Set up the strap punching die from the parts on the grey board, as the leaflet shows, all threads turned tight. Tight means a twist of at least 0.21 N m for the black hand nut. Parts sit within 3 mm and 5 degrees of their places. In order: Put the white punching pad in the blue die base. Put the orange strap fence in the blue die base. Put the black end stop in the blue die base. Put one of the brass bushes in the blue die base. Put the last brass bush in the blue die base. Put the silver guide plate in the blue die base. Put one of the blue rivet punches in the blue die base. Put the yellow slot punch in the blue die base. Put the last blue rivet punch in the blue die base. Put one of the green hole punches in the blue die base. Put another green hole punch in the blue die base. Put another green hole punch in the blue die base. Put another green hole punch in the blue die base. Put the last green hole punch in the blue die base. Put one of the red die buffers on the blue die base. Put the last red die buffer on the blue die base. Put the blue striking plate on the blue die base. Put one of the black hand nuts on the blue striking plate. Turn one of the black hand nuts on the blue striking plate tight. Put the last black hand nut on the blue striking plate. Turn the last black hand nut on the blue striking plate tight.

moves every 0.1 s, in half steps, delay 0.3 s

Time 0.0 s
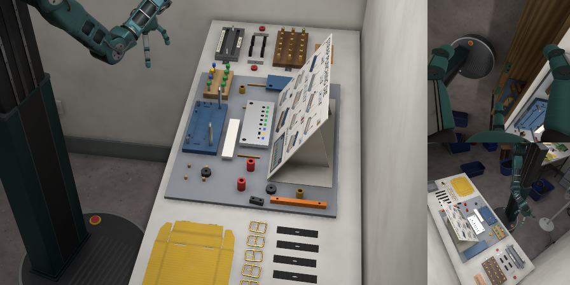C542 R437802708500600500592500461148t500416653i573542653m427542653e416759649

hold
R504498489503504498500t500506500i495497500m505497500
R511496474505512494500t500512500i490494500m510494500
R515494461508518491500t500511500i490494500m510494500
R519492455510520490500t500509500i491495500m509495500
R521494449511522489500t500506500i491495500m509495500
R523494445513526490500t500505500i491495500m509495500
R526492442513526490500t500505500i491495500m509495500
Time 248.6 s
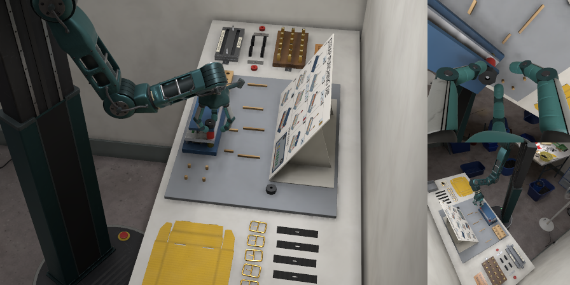C542 R497802606500600500501500400043t500468653i525515652m475515652e433761587

R480500477
R472500486
R467500493t500499500
R466500501t500497501
R469502509t500494502
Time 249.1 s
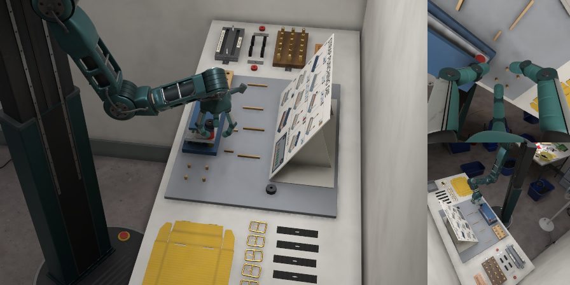C542 R497802600500600500500500400039t500475651i525515652m475515652e433761585

R475502517t500492503
R483502521t500491503
R491502524t500489503
R499500528t500488504
R512500529t500488504
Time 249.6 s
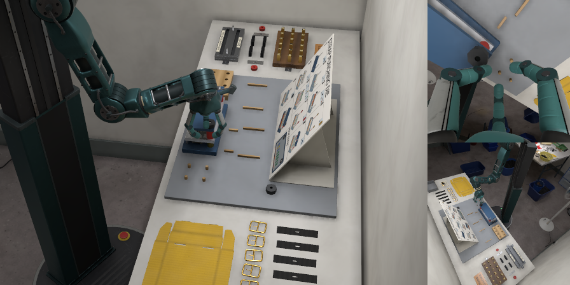C542 R490802600500600500500500400037t500478650i525515652m475515652e427763586

R521502524t500490503
R528500517
R529500508
R526500498t500504499
R524498492t500506498
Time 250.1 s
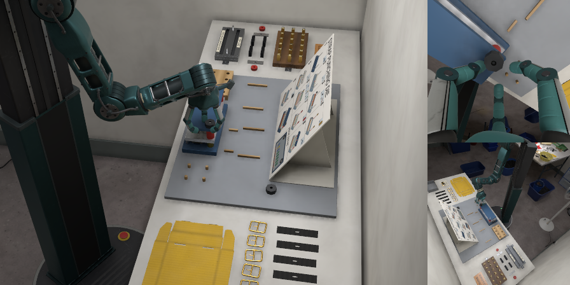C542 R489802606499600500501500400045t500466654i525515652m475515652e427763587

R520500487t500506498
R517500482t500506498
R509500478t500507498
R501500474
R491500474t500507498
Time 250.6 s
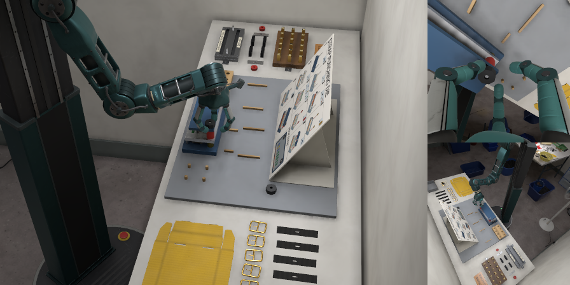C542 R497802606499600500501500400045t500466653i525515652m475515652e433760587

R479500479
R472500486t500505499
R464500492
R464500502t500498501
R467500510t500495502
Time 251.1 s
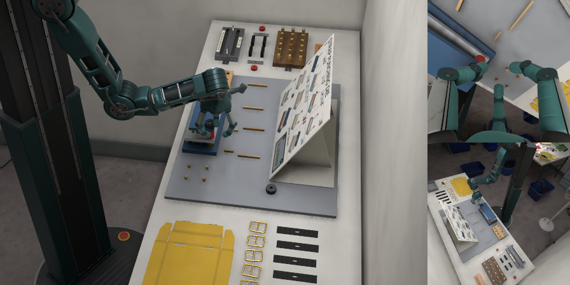C542 R497802600500600500500500400040t500473651i525515652m475515652e433761585

R475502517t500493503
R483502521t500492503
R491502524t500490503
R499500528t500488503
R512500529t500487503
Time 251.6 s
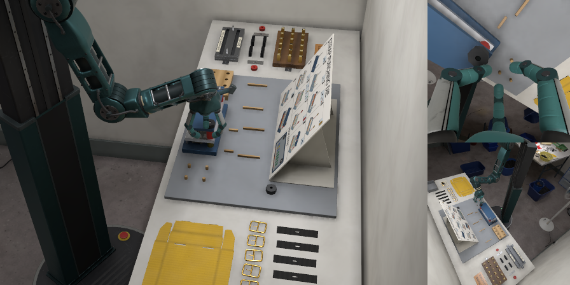C542 R489802600500600500500500400037t500479650i525515652m475515652e427763586

R519500525t500488503
R513500523t500493502
R503500518500498500500t500498501
R508500517500486500500t500504499
R519500515500474500500t500506498
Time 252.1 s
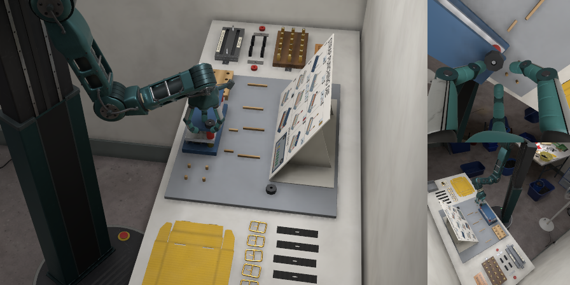C542 R489802606499600500501500400045t500466653i525515652m475515652e427763587

R516500511500470500500t500506498
R506500505500472500500
R503500500500482500500
hold
hold
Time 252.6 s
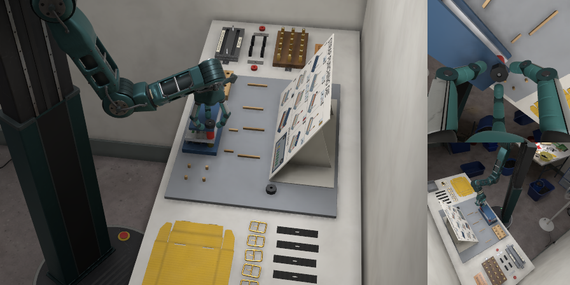C542 R493802611499600499517499401043t500469653i525515652m475515652e432761589

hold
R500500500500516500500t500502500i498499500m502499500
R500502500500528500500t500503499i496498499m503498499
R497504500502522499500t500510497i486492495m513492495
R496504498t500503500i497498500m503498500
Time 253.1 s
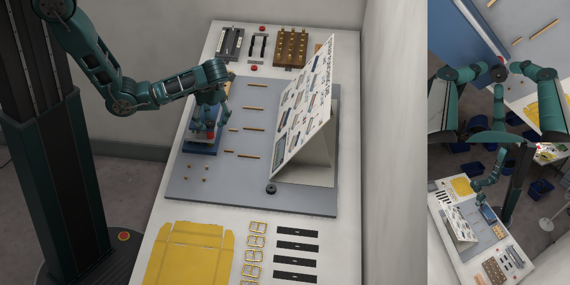C542 R493802611500600499524499403042t500471652i525515652m475515652e434760589

Rt500507501i498499501m505497501
R500500500502506499500t500500501i497498499m502499500
R500502500500546500500t500509496i485492493m513492494
R500502500500588500500t500513493i480488489m518489489
R500500500500606500500t500513493i482490490m517490490
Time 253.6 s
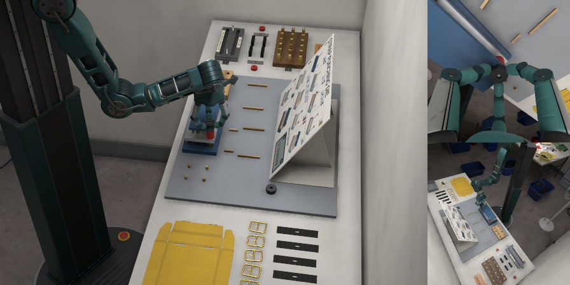C542 R493802610500600500510500401029t500477652i520512652m480511651e431761588

R499498498500610500500t500514492i480488488m519489488
R499498498500610500500t500517491i477487486m522487486
R500498500502602499500t500514494i482489490m517490490
R500498500500564497500t500505498i493496497m506496497
R500498500499514498500t500499500i501500500m499500500
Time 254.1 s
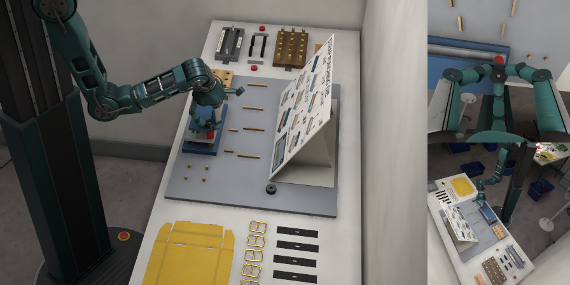C542 R493803610499600500439500421025t500478651i518510651m483510650e420764589

R499498498500458500500t500498500m499501500
R499500498501412502500t500499500
R500500500500394500500
R501500502500390500500
R501500502500388500500
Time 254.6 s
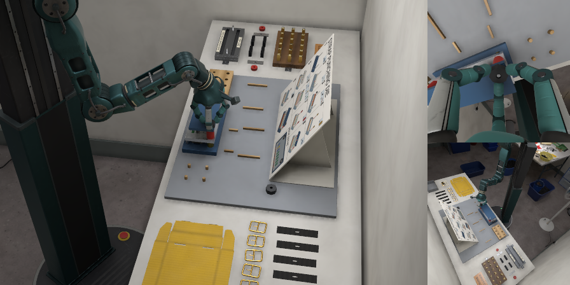C542 R493803610500600500416500446028t500477651i519511651m481511651e416765589

R500500500500396500500
R500498500500436500500t500501500
R501498502501478502500
Ri498499499
Rt500500501i502501501m497502502
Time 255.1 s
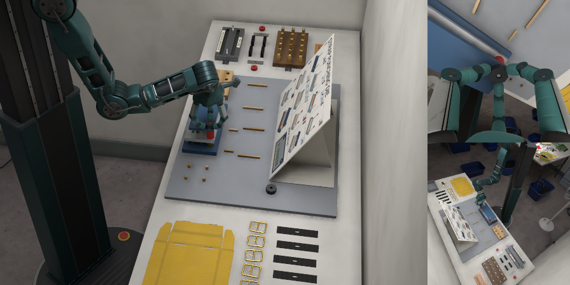C542 R493803610500600500501500400029t500476651i520512651m481511651e429762588

Rt500502501
hold
Rt500504500
Rt500503499i495497498m505497498
Rt500510495i486492493m515491493
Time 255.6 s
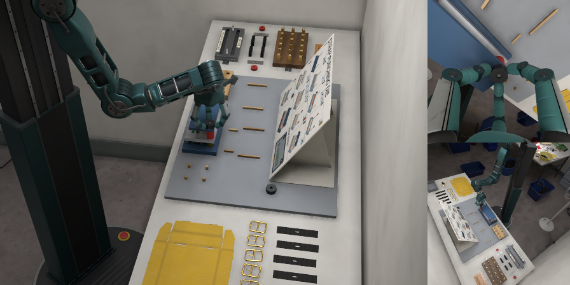C542 R493802610500600501510501401032t500477652i522513652m478512652e431761588

R499502498500508500500
R499500498500546500500t500510495i486492493
R499500498500588500500t500512494i484491492m515491492
R499500498500606500500t500515493i481489490m518489490
R498500497500610500500t500517492i479487488m521488488
R498500497500612500500t500519491i476486486m523486486
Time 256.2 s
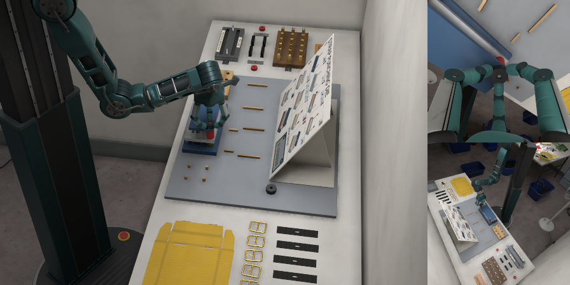C542 R493803611500600501496500400026t500480651i519511651m482511651e428762588

R497498500500604500500t500516492i481488489m519489489
R497498500499564498500t500505498i493496497m507496497
R497498500499524498500t500499500i501500500m499500500
Rt500498500i501501500m499501500
Ri501501500m499501500
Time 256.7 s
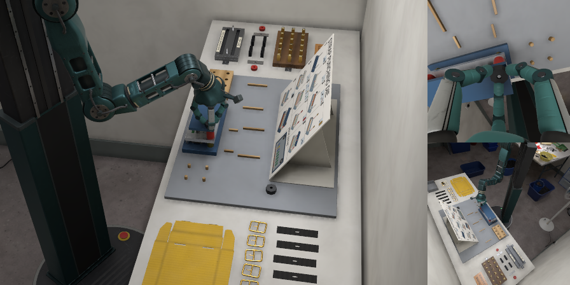C542 R493803611499600501414500449025t500480651i519511651m482510651e416765589

hold
R499500498500492500500
R499500498500454500500
R499500498500412500500
R500500500500394500500i499499500
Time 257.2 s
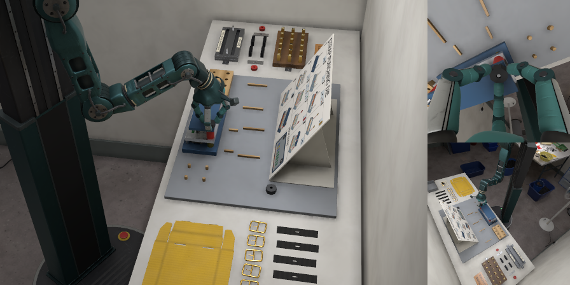C542 R493802611500600500409500459030t500477652i521512651m480511651e415765589

R500500500500390500500t500502499
R502500499500390500500t500502499
R503500500500398500500
R500500500500436500500t500502499i499499499
R500498500501478502500t500502499
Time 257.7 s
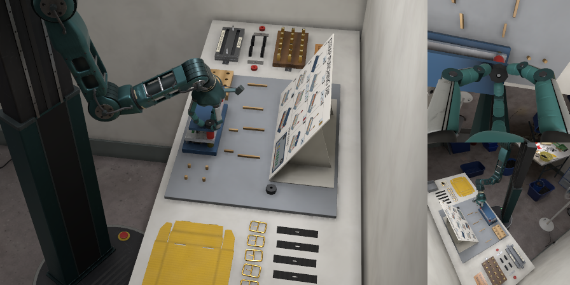C542 R492803610500600500462500407030t500477652i521512651m480511651e423764588

hold
R499500498500500500500t500501500i499499500m502499500
R500500500t500505499i491495497m509495497
R500500500500508500500t500508497i487493495m512493494
R500500500500548500500t500509497i487492494m513493494
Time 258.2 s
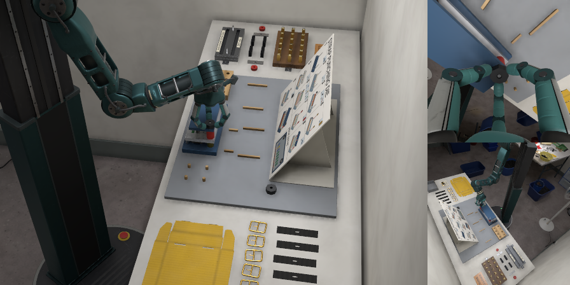C542 R493802611500600500511500401029t500478651i520512651m480512651e431761588

R500500500500588500500t500511495i485491492m515491492
R499500498500606500500t500513494i482490490m518490490
R499500498500610500500
R499500498500610500500t500514493i481489489m518489489
R499498498500602500500t500512495i484491492m515491492
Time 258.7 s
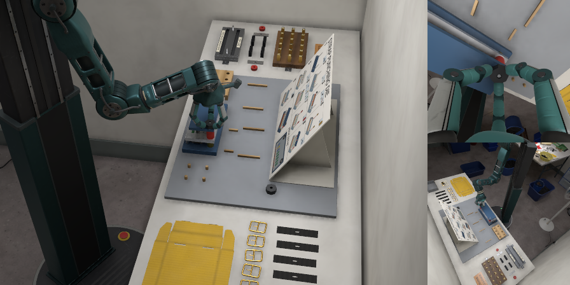C542 R493803611500600500477500403025t500479651i519511651m482510651e425763588

R499498498499564498500t500504499i494497498m505497498
R499498498499524498500t500499500i501500500m499500500
Rt500498500i501501500
Rm499500500
hold
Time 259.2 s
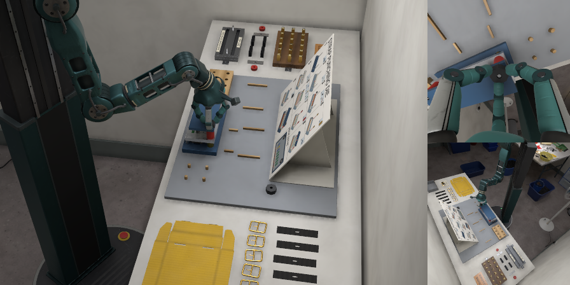C542 R493803611500600501410500457025t500479651i519511651m482510651e415765589

R499500498500492500500
R499500498500454500500m500500499
R499502498498412501500
R502500499500394500500t500501499
R502500499500390500500t500502499
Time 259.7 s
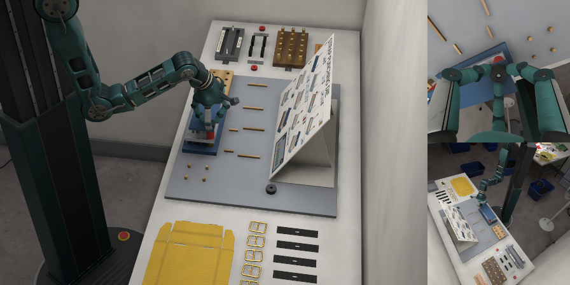C542 R493802611500600500412500453029t500477651i520512651m480511651e415765589

R500500500500390500500
R501500502500398500500
R501498502503436500500
R500498500501478502500
R499500498
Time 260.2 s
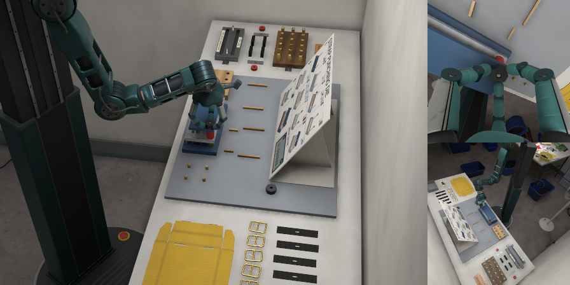C542 R493803610500600500492500400029t500477651i520512651m480511651e426763588

Rt500496502i502501501m499501502
Rm504498502
Rt500501500i497498499m502499500
Rt500512495i485491493m513492493
Rt500522490i474485485m523487485
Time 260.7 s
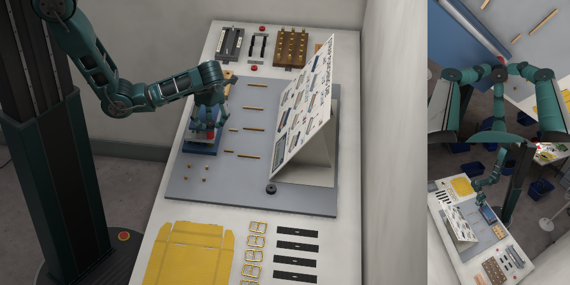C542 R493802610500600500511500401032t500476652i521512652m480512652e431761588

Rt500522489i471483482m526485482
R500498500500508500500
R500498500500546500500i473485483
R497498500500588500500
R497498500500606500500
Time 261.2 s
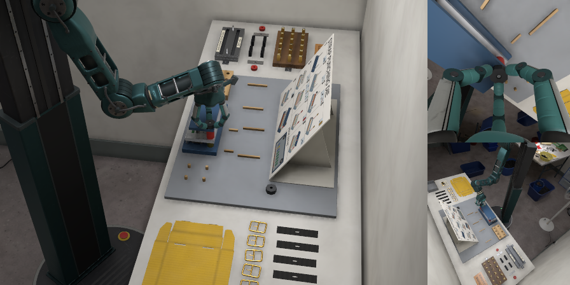C542 R493803610500600500510500400024t500480651i518511651m483510651e431761588

R497498500500610500500
R497498500500610500500
R500498500499604498500
R500498500500566497500
hold
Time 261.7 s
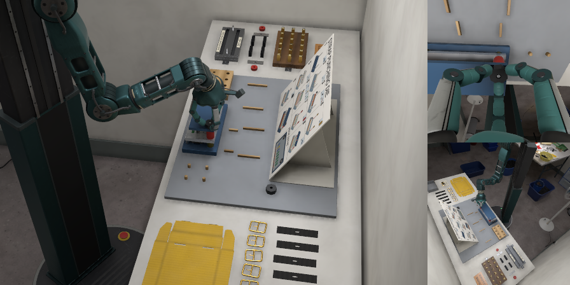C542 R493803610499600500432500427024t500479651i518511651m483510651e420764589

R503498500
hold
Rt500517492i481489489m519489489
Rt500506498i493496497m507496497
Rt500499500i501500500m499500500
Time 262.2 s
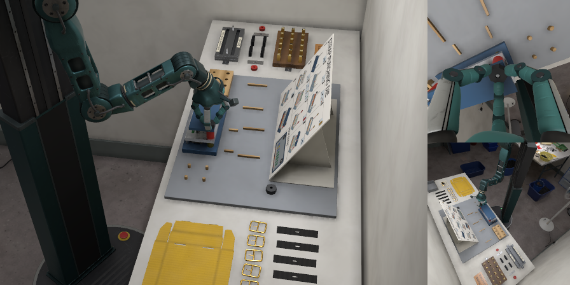C542 R492803610500600501409501458023t500478651i517510651m484509651e415765589

Rt500499500
Rt500499500i501500500m499500500
hold
R501500502498496501500
R500500500498468501500i499500499m501499499
R500500500500436500500
R502500499500422500500
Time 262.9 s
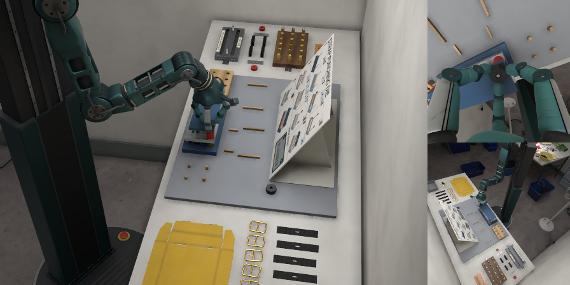C542 R493802610501600501409501458029t500476652i519511651m481511652e415765589

R503500500500424500500t500498501i502501501m497501502
R503500500500452500500t500508498i492495497m508495497
R503498500498484501500t500517493i481489490m520488489
Rt500523488i473484482m529483481
R503498500500506500500t500517491i477486486m525486484
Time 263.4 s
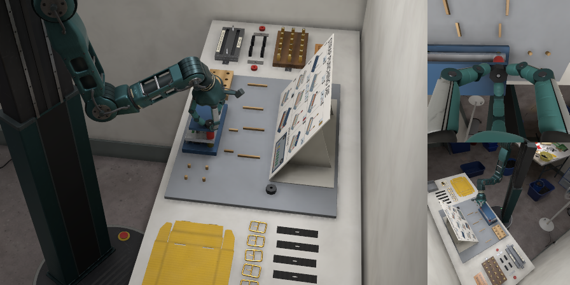C542 R493802610500600500443500418030t500475652i520511651m481511651e420764589

R503498500500536500500t500518491i475486484m526485483
R502498499500568500500t500518490i474485483m527485482
R502498499499582498500
R500498500499578498500
R500498503502550499500
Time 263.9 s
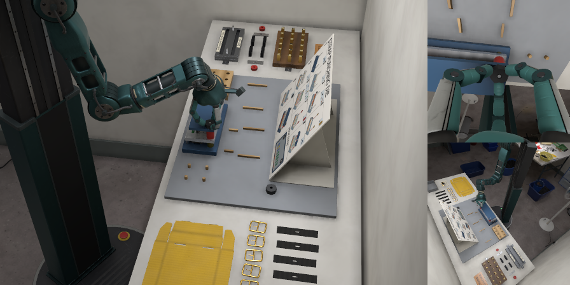C542 R493803611499600499440499420024t500480651i518510651m482510651e420764589

hold
hold
hold
Rt500509496i487493493m515491492
Rt500499500i499500500m501500500
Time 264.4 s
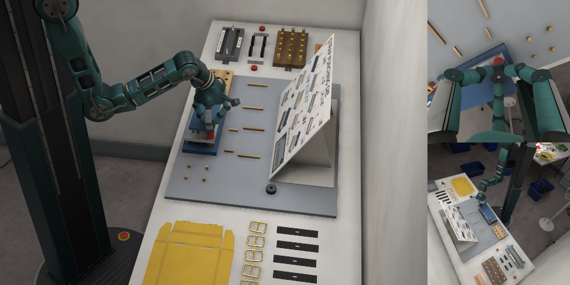C542 R493803610499600500408499460024t500481650i517510650m481511651e416765590

Ri501500500m499500500
R498498504t500499500i501501500m499500500
R498500504500482500500
R498500501500448500500
R497500500500424500500i498499499
R499500498500416500500i497499499
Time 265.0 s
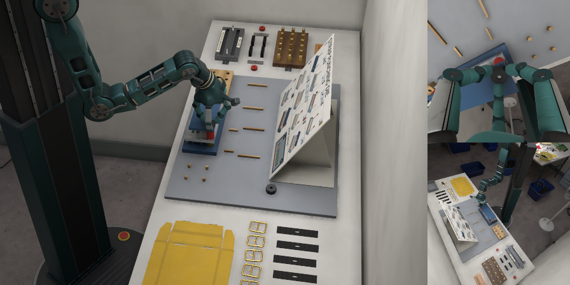C542 R494802610500600500408500460028t500480650i519511651m479512652e416765590

R500500500500434500500t500496502i502501501m503498501
R500500503500468500500m499500500
R498500504t500505499i492495497m510494496
Rt500515494i480489490m520489489
R498500501502512499500t500523488i471483481m528484481
